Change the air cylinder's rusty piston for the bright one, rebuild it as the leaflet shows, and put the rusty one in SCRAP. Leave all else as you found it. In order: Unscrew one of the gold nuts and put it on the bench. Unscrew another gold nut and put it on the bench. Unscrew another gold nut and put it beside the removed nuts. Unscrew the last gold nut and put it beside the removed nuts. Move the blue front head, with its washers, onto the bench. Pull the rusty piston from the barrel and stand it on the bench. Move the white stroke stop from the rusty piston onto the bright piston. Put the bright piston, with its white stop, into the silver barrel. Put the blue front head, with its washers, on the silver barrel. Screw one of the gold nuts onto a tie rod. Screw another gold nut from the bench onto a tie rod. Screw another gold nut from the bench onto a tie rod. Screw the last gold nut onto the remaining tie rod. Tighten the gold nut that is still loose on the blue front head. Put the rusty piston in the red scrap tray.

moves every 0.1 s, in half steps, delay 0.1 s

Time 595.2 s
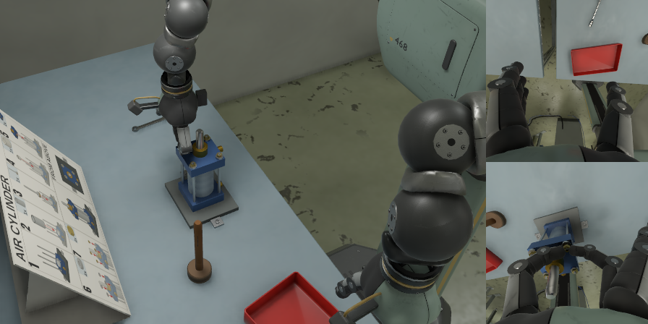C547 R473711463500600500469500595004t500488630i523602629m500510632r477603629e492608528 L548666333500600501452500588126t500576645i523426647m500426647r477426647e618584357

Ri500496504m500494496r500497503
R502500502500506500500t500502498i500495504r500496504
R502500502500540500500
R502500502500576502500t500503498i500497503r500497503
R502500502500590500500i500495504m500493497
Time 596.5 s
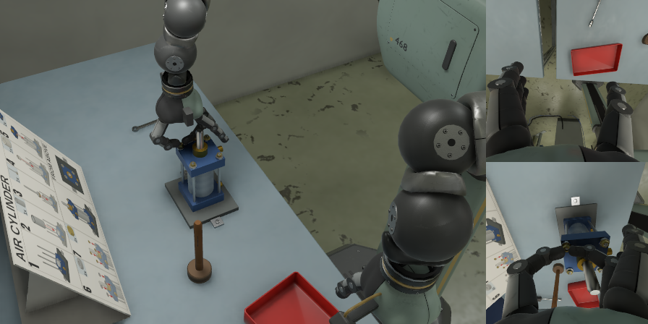C547 R473711463500600500590500544004t500488629i523587641m500510631r477590639e490614531 L548666333500600501452500588126t500576645i523426647m500426647r477426647e618584357

Ri500495502
Rt500506497i500497501m500491495r500498501
R502500502500498500500t500502499i500501500m500497499r500502499
R502500502500488500500t500499500i500504499m500501500r500503498
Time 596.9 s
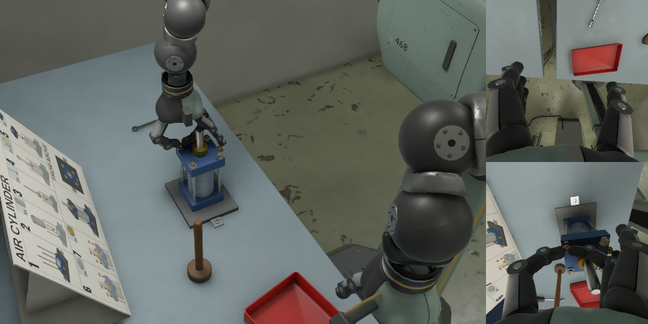C547 R473711463500600500591500542004t500488629i523580644m500510631r477583643e490614531 L548666333500600501452500588126t500576645i523426647m500426647r477426647e618584357

R502500502498450500500i500503499
R502500502498412500500t500498500r500502499e506482491
R502500502500394502500m500501500
R502498500500390502500m500501500
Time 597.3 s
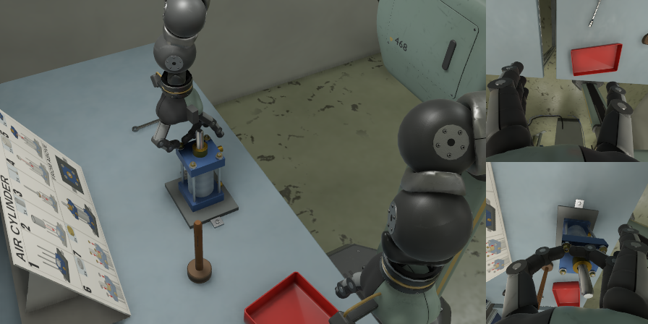C547 R473711463500600500570500572006t500487629i523583643m500511631r477586641e490612530 L548666333500600501452500588126t500576645i523426647m500426647r477426647e618584357

R502498500500390500500
R500498502500390500500
R502498502500392500500e499500494
R502498502498398500500i500509494r500507495
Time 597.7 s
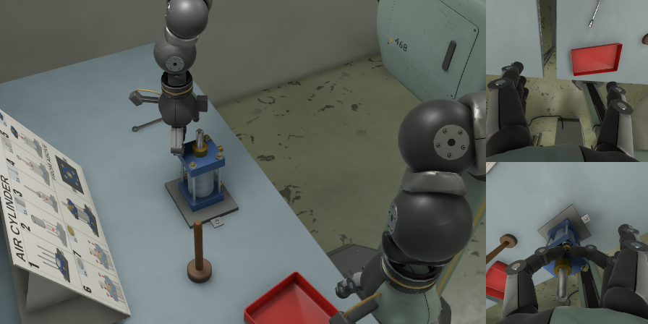C547 R473711463500600500494500600008t500486629i523583643m500512631r477587641e492608528 L548666333500600501452500588126t500576645i523426647m500426647r477426647e618584357

R502500502498436500500i500512492r500510493
Ri500512492r500509493
Ri500509494r500507495
hold
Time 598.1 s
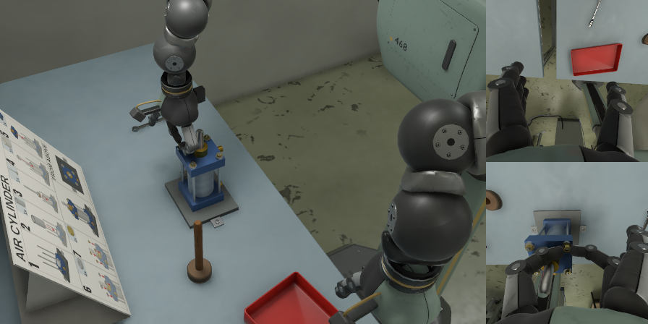C547 R473711463500600500447500585008t500486629i523594636m500512631r477595635e492608529 L548666333500600500452500588126t500576645i523426647m500426647r477426647e618584357

Rt500502500i500506495r500505496
Rt500505500
hold
Rt500502500
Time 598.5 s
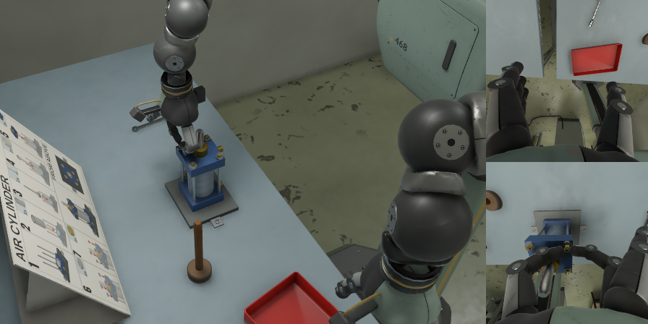C547 R473711463500600500448500585007t500488629i523601630m500512631r477601631e492608529 L548666333500600501452500588126t500576645i523426647m500426647r477426647e618584357

Rt500501498i500499501m500495497r500499500
Rt500501498i500497503m500494497r500497503
R501500504500506500500t500502498i500496503r500494505
R502500502500546500500t500503498i500496503m500494497r500494505
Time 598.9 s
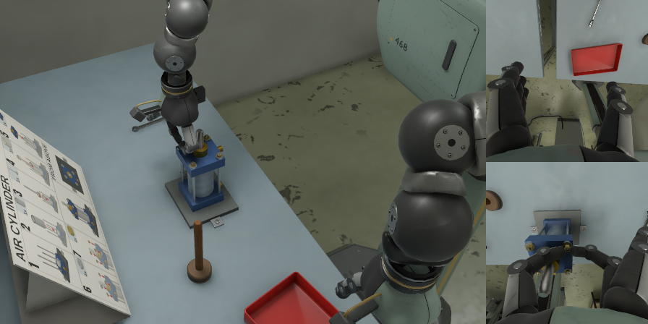C547 R473711463500600500448500586006t500488629i523601631m500511630r477601631e492608529 L548666333500600501452500588126t500576645i523426647m500426647r477426647e618584357

R502500502500588500500t500504498i500496503m500494497r500496503
R502500502500606500500i500494505m500493497e494518501
R502500502500610500500t500505497i500494505m500492496r500501499
R502500502500610500500i500493505m500491496r500501499
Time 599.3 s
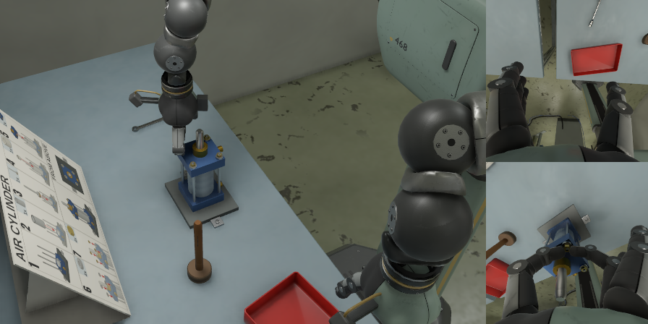C547 R473711463500600500511500599005t500488629i523595635m500511630r477592638e491610530 L548666333500600501452500588126t500576645i523426647m500426647r477426647e618584357

R502500502500610500500t500506496i500497502m500491495r500501499
R502500502500610498500t500507496i500498501m500490495r500501499
R502500502500602498500i500497502m500489494r500501499e498506498
R501500504500564500500i500495503m500488494r500501499
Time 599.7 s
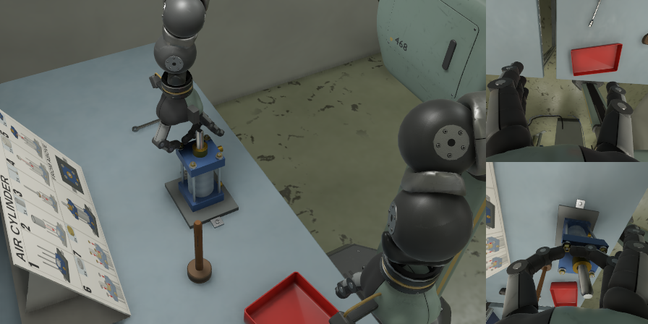C547 R473711463500600500580500560005t500488629i523590639m500511630r477588640e489616531 L548666333500600501452500588126t500576645i523426647m500426647r477426647e618584357

hold
R501500504500502500500t500508495i500496502r500503498
Ri500496502
Rt500506496m500491495r500503498
R502500502500498500500t500502499i500501500m500497499r500501500
R502500502500490500500t500499500i500503499m500501500r500499500
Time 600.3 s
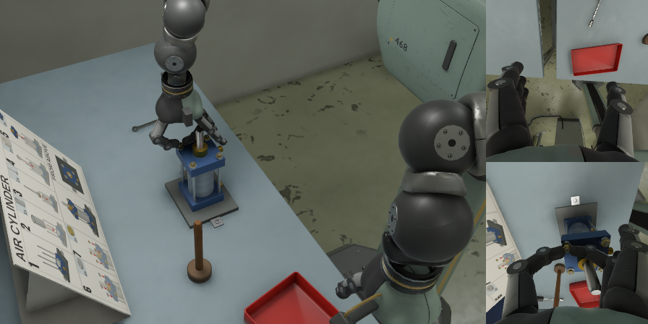C547 R473711463500600500590500543005t500488629i523583643m500511631r477586642e490615531 L548666333500600501452500588126t500576645i523426647m500426647r477426647e618584357

R501500504500456500500
R502500502500422500500t500499500r500498501
R502500502500406500500r500498502e504482489
R502498502500406500500t500499500i500502498r500500501
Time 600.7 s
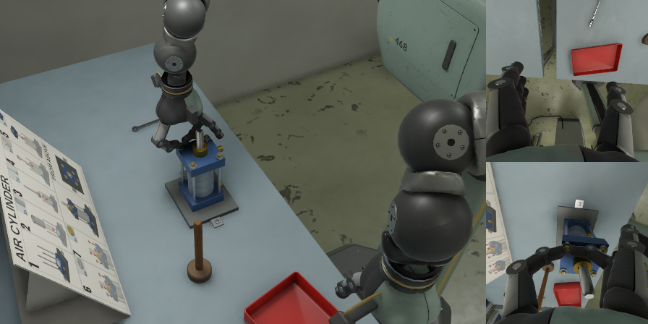C547 R473711463500600500572500570007t500487629i523587642m500512631r477585642e490614530 L548666333500600501452500588126t500576645i523426647m500426647r477426647e618584357

R502498500500404502500
R502498500500404502500i500502499r500503498
R502498502500406500500e508478489
R502498502500412500500e506486493
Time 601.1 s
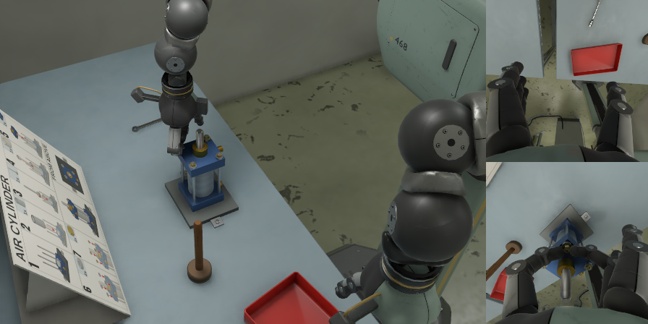C547 R473711463499600500507500600008t500486629i523588640m500512631r477584643e491610529 L548666333500600501452500588126t500576645i523426647m500426647r477426647e618584357

R502498502500446500500i500500499
Ri500504497r500510493
R502498502500498500500i500509493r500508495
R502498502i500509493r500513491
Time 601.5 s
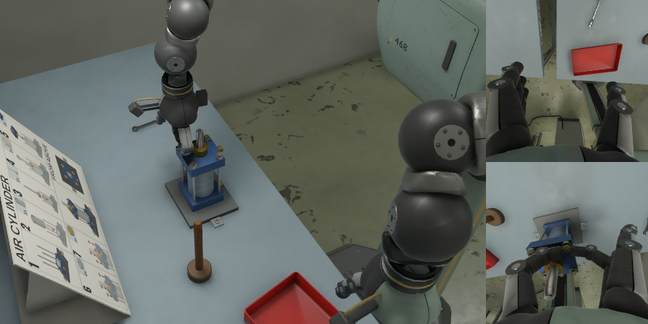C547 R473711463500600500465499594008t500486629i523588641m500512631r477585643e492608528 L548666333500600501452500588126t500576645i523426647m500426647r477426647e618584357

Rt500502500i500513489m500498500r500515488
Rt500505500i500511491m500495500
Rm500495500
Rt500499500m500499500
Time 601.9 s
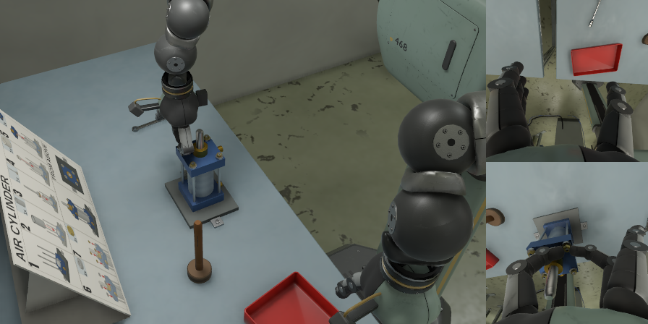C547 R473711463499600500466499594005t500488629i523596634m500511631r477598633e492608528 L548666333500600501452500588126t500576645i523426647m500426647r477426647e618584357

Rt500502498i500503498m500495497r500502498
Ri500499501m500494496r500500499
R502500502498506500500t500503498i500497502r500499501
R502500502498540500500i500497503r500499500
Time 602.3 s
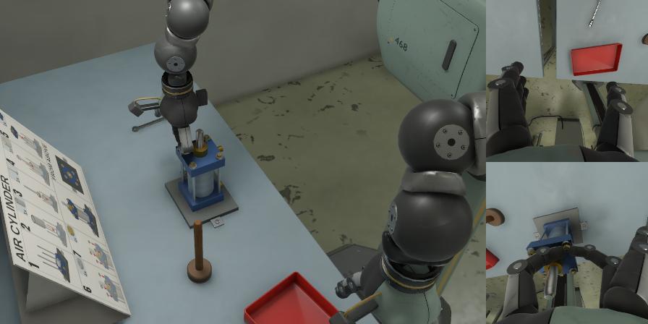C547 R473711463499600500466499594004t500488629i523601631m500510631r477598633e492607528 L548666333500600501452500588126t500576645i523426647m500426647r477426647e618584357

R502500502500578500500i500497503
R502500502500594500500i500496503r500500499
R502500502500596500500i500498501r500496503
R502500502500598500500r500497503
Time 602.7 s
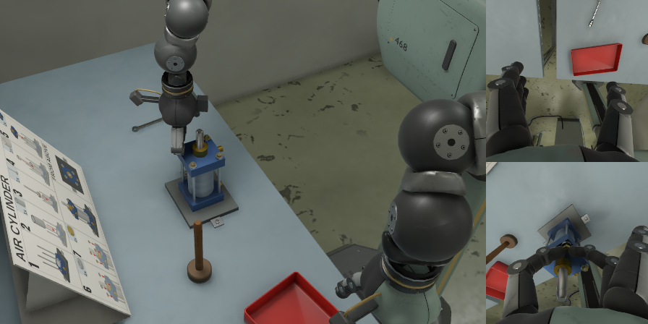C547 R473711463500600500513500599004t500488629i523597634m500510631r477597634e491611530 L548666333500600501452500588126t500576645i523426647m500426647r477426647e618584357

R500500502500596500500
R500500502500596500500t500504498m500494497r500497502e496514499
R500500502500590500500e499504496
R500500502500558500500i500503498m500492496
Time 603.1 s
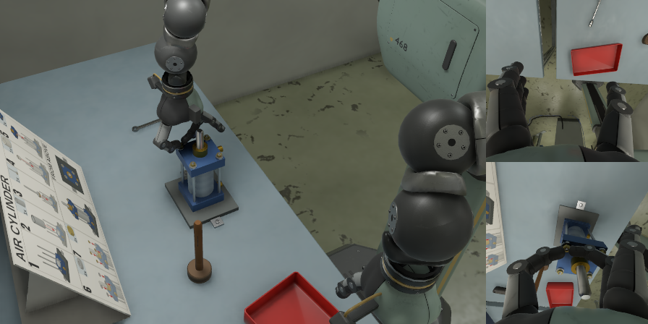C547 R473711463499600500577500564004t500488629i523592638m500510630r477593637e490615531 L548666333500600501452500588126t500576645i523426647m500426647r477426647e618584357

Rt500505498r500496502
Rt500505497i500502499m500491495r500495503
Rt500506497i500499500m500490495r500494503
Rt500505497i500499501m500492496r500497502
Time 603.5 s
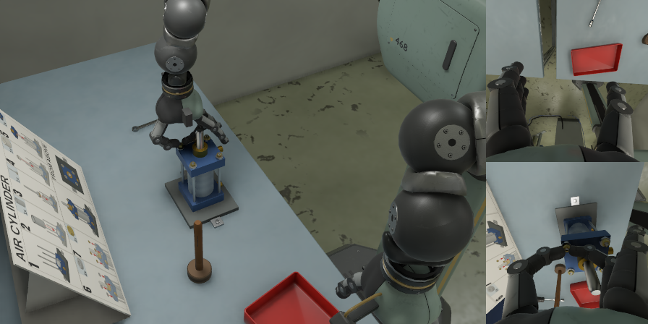C547 R473711463499600500590500543004t500488629i523594637m500510631r477589639e490615531 L548666333500600501452500588126t500576645i523426647m500426647r477426647e618584357

R502500502498498500500t500502499i500501500m500497499r500501499
R502500502498490500500t500499500m500501500r500504498
R502500502500452500500r500503498
R502500502500412500500t500498500m500501500e505482487
